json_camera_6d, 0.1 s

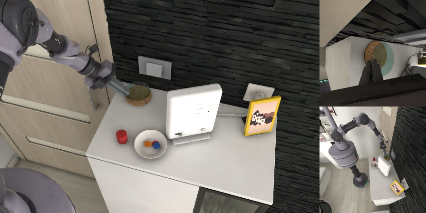R -128 -55 1075, 63 45 63, 77 -43 -47, 4. Camera 1988, 0 -62 -79
{"arm": {"position": [-0.128, -0.055, 1.075], "rotation": [-0.058, -0.787, 0.614, 0.771, -0.426, -0.473], "gripper": 0.004}}

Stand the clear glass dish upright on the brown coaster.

{"arm": {"position": [-0.128, -0.055, 1.075], "rotation": [-0.058, -0.787, 0.614, 0.769, -0.428, -0.474], "gripper": 0.024}}
